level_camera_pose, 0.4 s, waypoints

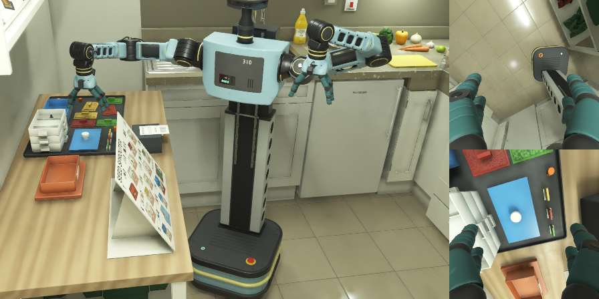R -506 766 1678, 0 100 0, 99 0 -11, 112, tips 19 -70 129, 19 70 129, -19 70 129, -19 -70 129. L 323 602 1477, 0 100 0, -91 0 41, 112, tips 19 66 131, 19 -66 131, -19 -66 131, -19 66 131. Base. Camera 927, 2 49 87, 100 -4 0
R373691670500600500599500489112t500500500i500500500m500500500r500500500 L581651619500600500409500541112t500500500i500500500m500500500r500500500 B500500500

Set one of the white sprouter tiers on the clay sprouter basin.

Ri500499500m500499500r500501500 B508476566
